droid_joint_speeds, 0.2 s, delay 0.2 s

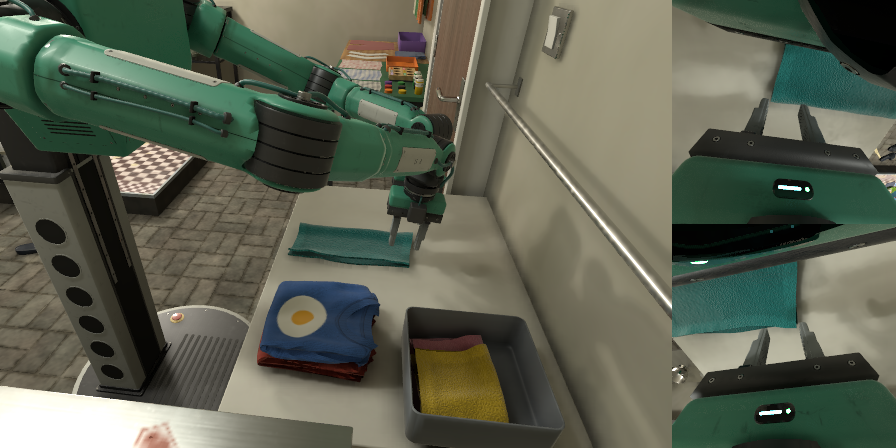R joints 80 10 -104 66 93 -75 -34, 645 -11 63, -12 0 -99, 99 1 -12, 44. L joints 61 19 -69 71 69 -90 -43, 657 85 67, -10 -10 -99, -99 0 10, 44. Torso joints 686. Base. Camera 561 -734 571, -8 83 -55, 99 11 3

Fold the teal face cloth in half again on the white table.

[-0.09, -0.05, -0.05, -0.13, -0.02, 0.09, -0.06, 0.60, -0.06, -0.03, -0.03, -0.10, -0.04, 0.10, -0.06, 0.60, -0.005, 0.000, 0.000, 0.00]
